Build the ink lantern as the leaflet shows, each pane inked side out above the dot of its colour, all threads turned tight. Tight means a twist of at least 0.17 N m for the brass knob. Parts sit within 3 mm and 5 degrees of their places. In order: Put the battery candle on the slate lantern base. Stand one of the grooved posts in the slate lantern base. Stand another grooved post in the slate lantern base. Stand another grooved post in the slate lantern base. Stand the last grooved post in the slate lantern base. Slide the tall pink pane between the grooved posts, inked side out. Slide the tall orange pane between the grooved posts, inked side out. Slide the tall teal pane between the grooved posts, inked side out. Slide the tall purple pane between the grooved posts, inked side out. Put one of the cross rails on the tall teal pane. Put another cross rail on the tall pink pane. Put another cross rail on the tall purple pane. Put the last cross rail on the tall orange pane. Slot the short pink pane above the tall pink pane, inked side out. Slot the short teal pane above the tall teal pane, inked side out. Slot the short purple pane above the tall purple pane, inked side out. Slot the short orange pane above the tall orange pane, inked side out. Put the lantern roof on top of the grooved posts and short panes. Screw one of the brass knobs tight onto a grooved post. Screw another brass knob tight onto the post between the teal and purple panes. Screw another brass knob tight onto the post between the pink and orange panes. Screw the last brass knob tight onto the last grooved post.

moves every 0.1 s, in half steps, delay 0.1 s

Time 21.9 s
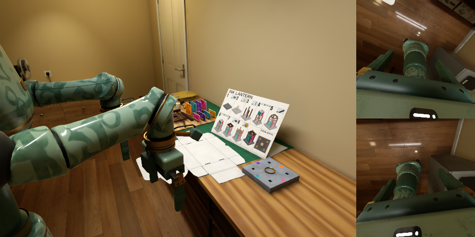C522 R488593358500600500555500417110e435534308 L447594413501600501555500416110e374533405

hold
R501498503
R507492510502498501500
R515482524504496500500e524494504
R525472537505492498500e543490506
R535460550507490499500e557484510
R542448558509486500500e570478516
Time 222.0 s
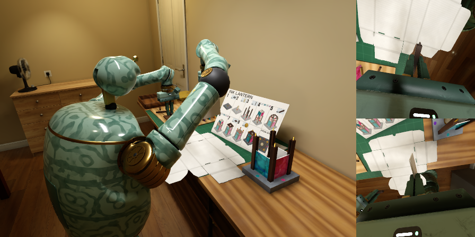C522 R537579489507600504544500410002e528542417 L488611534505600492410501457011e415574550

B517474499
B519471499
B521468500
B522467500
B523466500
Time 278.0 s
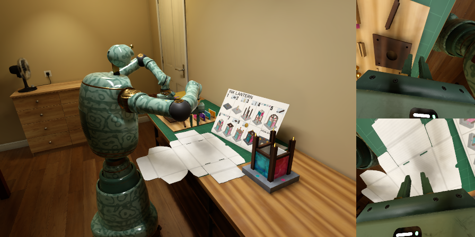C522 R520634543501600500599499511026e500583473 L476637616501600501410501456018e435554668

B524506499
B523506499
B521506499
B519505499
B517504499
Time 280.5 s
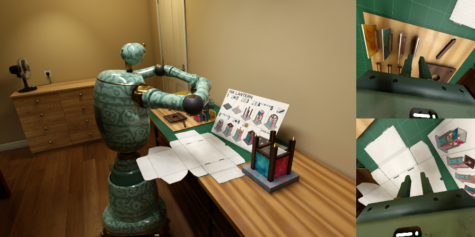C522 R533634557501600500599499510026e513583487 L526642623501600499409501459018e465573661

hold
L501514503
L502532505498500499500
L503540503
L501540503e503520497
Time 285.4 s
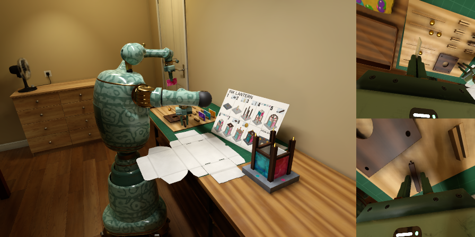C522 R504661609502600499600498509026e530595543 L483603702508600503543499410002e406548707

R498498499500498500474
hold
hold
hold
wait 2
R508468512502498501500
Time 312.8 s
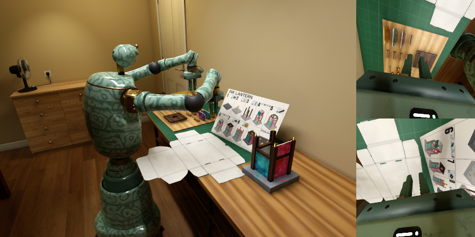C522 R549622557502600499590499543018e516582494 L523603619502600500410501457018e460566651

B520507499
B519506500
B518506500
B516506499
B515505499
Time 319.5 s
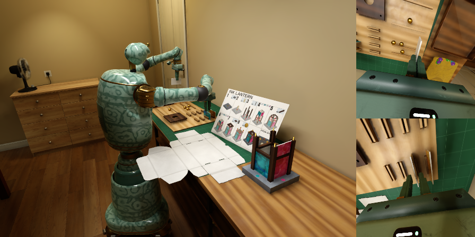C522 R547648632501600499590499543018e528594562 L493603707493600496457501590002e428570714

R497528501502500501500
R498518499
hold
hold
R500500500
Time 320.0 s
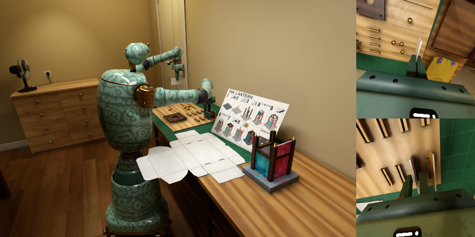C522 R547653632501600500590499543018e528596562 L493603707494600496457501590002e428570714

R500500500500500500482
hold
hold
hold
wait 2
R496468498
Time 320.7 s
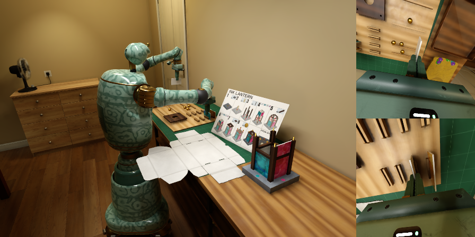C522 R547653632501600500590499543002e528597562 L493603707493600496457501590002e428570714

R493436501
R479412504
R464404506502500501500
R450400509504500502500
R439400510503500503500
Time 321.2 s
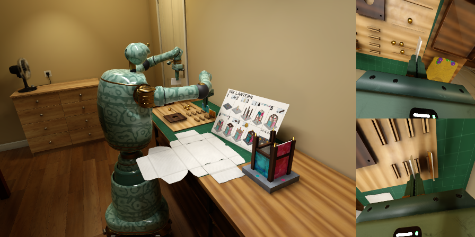C522 R540631634501600502590498543002e529584561 L493603707493600496457501590002e428570714

R433400512503498503500
R433400512503498503500
R433402512503500503500
R432402511503500503500
R436408511503500503500
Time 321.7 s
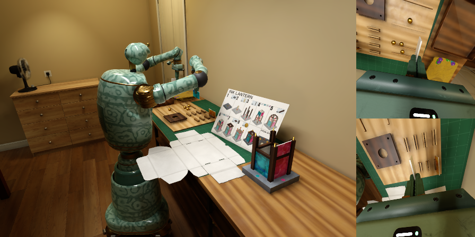C522 R525608637499600505590499543002e525565563 L493603707493600496457501590002e428570714

R441416511503500503500
R455438508
R472460505502500501500
R488480503
R496492500
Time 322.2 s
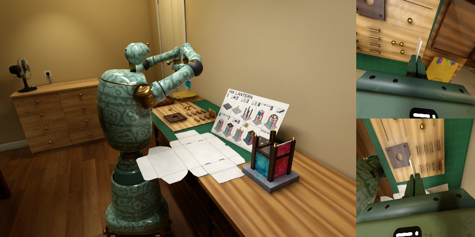C522 R513591639498600507590499543002e521555566 L493603707494600496457501590002e428570714

hold
hold
B497500500
B488498500
B474496500
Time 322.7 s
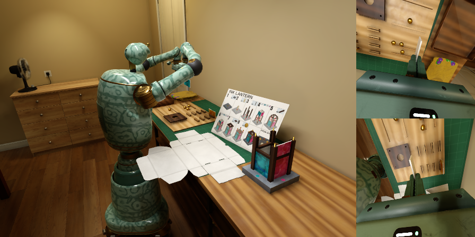C522 R512591638497600506590500543002e519555564 L492604706493600496457501590002e426570712

B461494500
B451493500
B443492500
B438491500
B438491500
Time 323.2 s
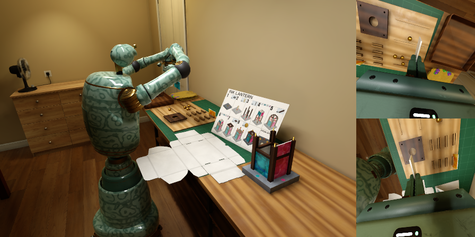C522 R489591622498600507590499543002e497555549 L470604690493600496457501590002e404570697

B441491500
B447492500
B456494500
B467495500
B481497500
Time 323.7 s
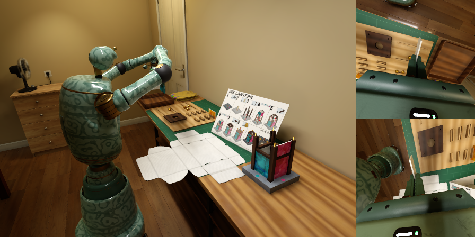C522 R468591607498600507590499543002e476555533 L448603674494600496457501590002e383570681

B493498500
B499495500
B499489500
B499483500
B498477500
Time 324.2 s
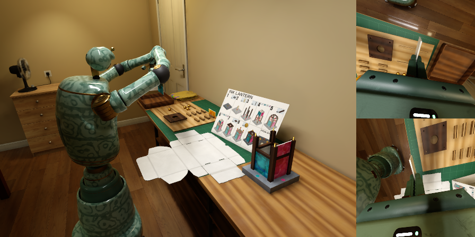C522 R469591601498600507590499543002e476555528 L449603669494600496457501590002e384570676

B497471500
B497465500
B496459501
B495454501
B495450500
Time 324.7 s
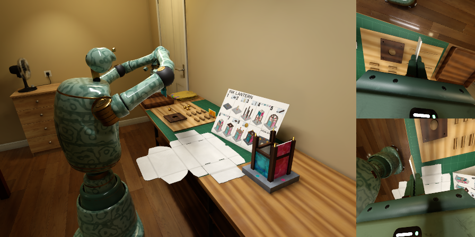C522 R477591581498600507590499543002e484555510 L457603649494600496457501590002e391570658

B495446500
B494442501
B494439501
B493437500
B493434500
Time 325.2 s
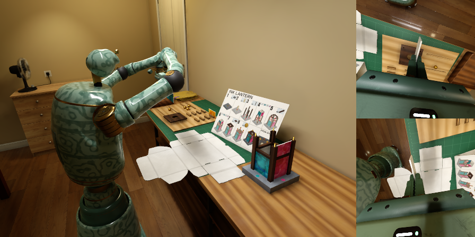C522 R487591555498600507590499544002e495555481 L468603623494600496457501590002e402570629

B493434501
B493433501
B493432501
B493433501
B493433500
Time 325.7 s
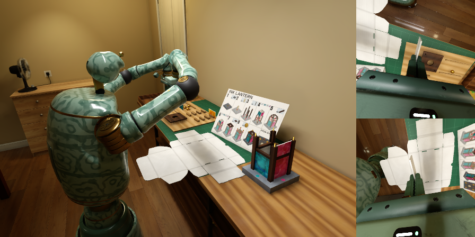C522 R502591518498600507590499544002e509555448 L482603586494600496456501590002e415570596

B493435500
B494438501
B494441501
B494445500
B494448500
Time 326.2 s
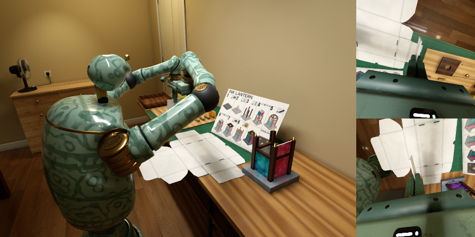C522 R514591489498600507590499544002e521555418 L494603557493600496456501590002e427570565

B495452501
B496457501
B496462500
B497468500
B497474500
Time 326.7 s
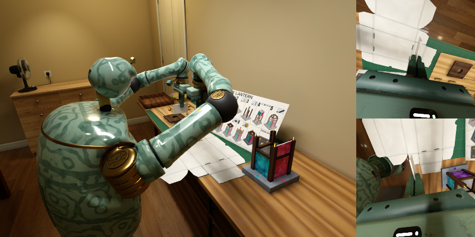C522 R521591471498600507590499544002e529555398 L501603539493600496456501590002e435570545

B498480500
B498485500
B499491500
hold
B502499500
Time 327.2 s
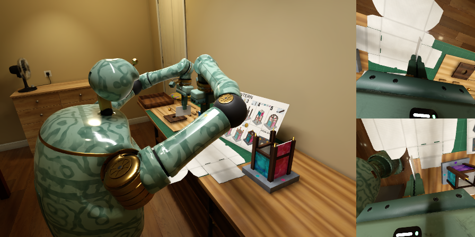C522 R524591464498600507590499544002e532555391 L503603532493600496456501590002e438570538

B504498500
B507495500
B509493500
B511491500
B513490500
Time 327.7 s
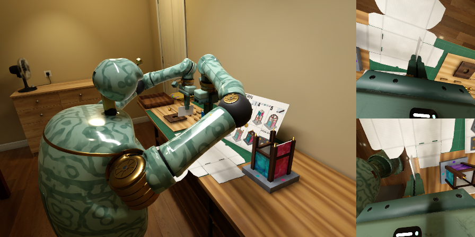C522 R528591464498600507590499544002e537555391 L508603532494600496456501590002e443570538

B515488500
B516487500
B518486500
B520484500
B521483500
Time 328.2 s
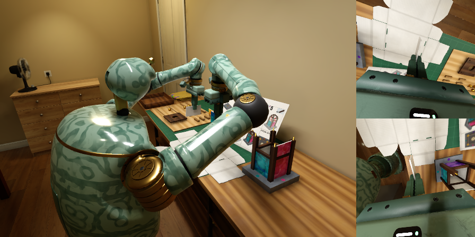C522 R539591462498600507590499544002e548555388 L519603530494600496456501590002e454570536

B521483500
B522482500
B523482500
B523482500
B523481500
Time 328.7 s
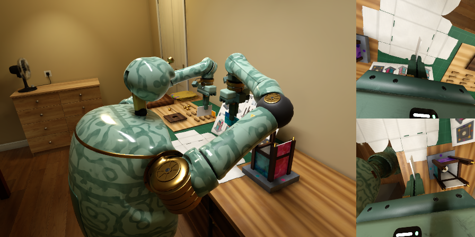C522 R555591459498600507590499544002e563555386 L535603527494600496456501590002e469570533

B523481500
B523482500
B522483500
B521483500
B519484500
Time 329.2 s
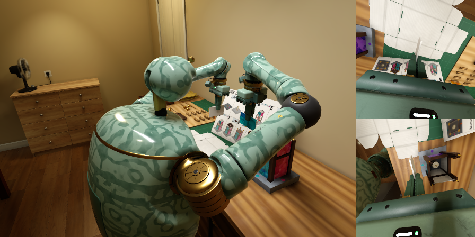C522 R570591456498600507590499544002e578555383 L550604524493600496456501590002e484570530

B518485500
B516487500
B515488500
B513490500
B511491500
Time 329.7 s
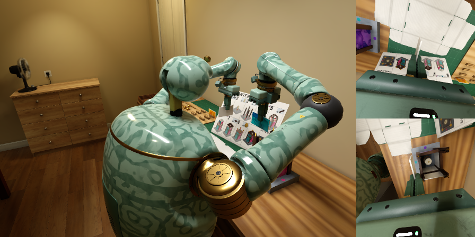C522 R580591454498600507590499544002e589555381 L560603522493600496456501590002e494570528

B509493500
B506495500
B504497499
hold
hold
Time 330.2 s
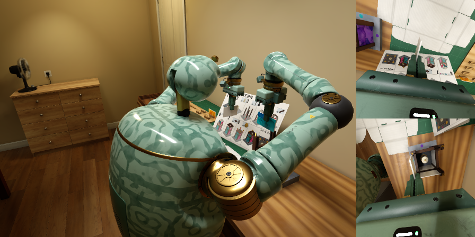C522 R584591453498600507590499544002e592555380 L564603521493600496456501590002e499570527

hold
R500536496
R503568493
R505564494
R502538496502500501500
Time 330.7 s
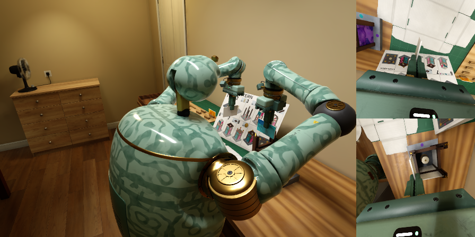C522 R585601453498600507590499544002e596561379 L564604521493600496456501590002e498570527

R497516497
hold
hold
hold
R500500500
R500504500497502501500
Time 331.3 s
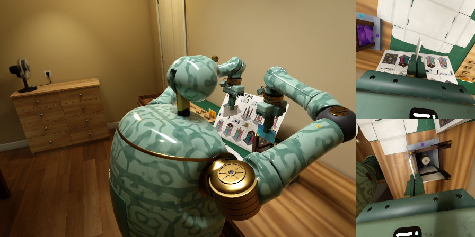C522 R585603452497600508590499544002e596563378 L564603521494600496456501590002e498570527

R498508499
R498510499500500500500
R499508497
R502506496
R502506496
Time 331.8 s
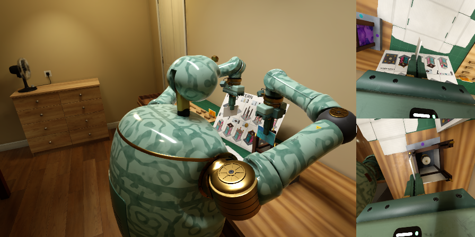C522 R585606452497600507590500543002e597564378 L564603521494600496456501590002e498570527

R499508497
R499506497
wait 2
R498500499
hold
R497502501496500498500
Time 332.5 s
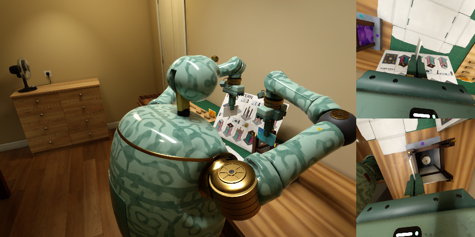C522 R585607452497600507590500543002e597565378 L564603521494600496456501590002e498570527

R497504503493500497500
R496514505490500493500
R497530503492500494500
R497544501
R500546500
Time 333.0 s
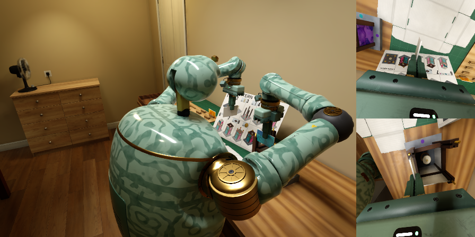C522 R584614453501600500590499543002e596567382 L564603521494600496456501590002e498570527

R501538498500500500500
R498524499
R498510499
hold
hold
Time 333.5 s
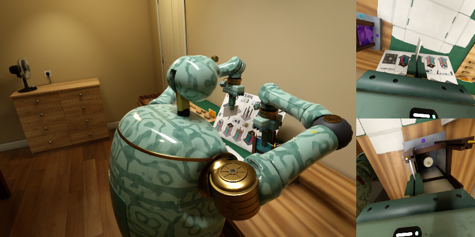C522 R585619453501600500590499543002e597571382 L564603521494600496456501590002e498570527

R500500500500500500513
hold
hold
hold
R498480499500500500503 L509498480
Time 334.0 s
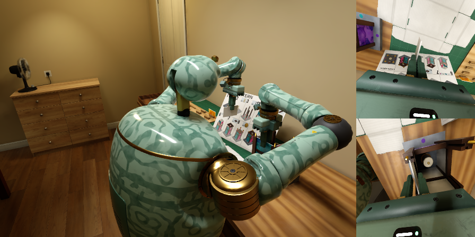C522 R585620453501600500590499543015e597571382 L564603521494600496456501590002e498570527

R498448499 L529496445
R499418497 L544492415
R502400496 L554492399
R508410488500502500500 L555492395
R516442474 L556492394
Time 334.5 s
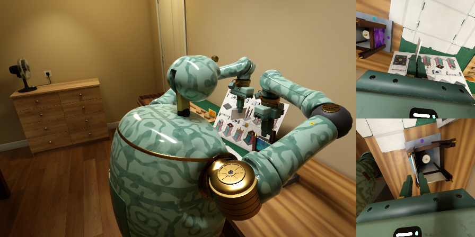C522 R585600452501600500590499543018e593557381 L576602500493600496456500590002e512566519

R531486455500504500500 L558492394501502498500
R545530437500506500500 L558492394
R553560425500508500500e543550423 L552498403
R553570421498508499500e539558421 L540504424
R553572421498506499500 L527508449
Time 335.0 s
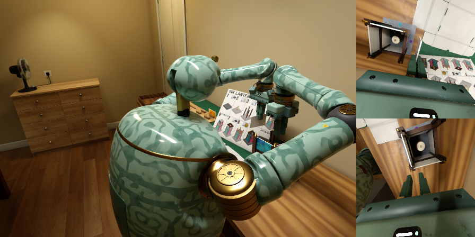C522 R596606438501600501592499539018e601564364 L589601476493600497457500590002e528563504

R553572421500506500500 L512510473
R555574420500508500500 L504508491
R555572420498508499500 L501504498
R552570422498506499500 L498500499
R548566427500506500500
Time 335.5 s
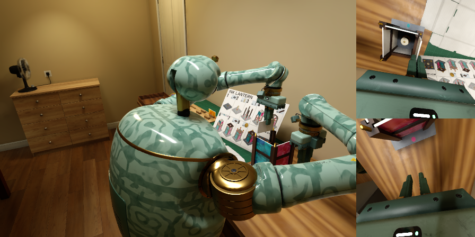C522 R610625416501600500595499533018e605579342 L592603471494600496457501590002e530565502

R543556438500506500500
R530538457
R516522474498502499500
hold
hold
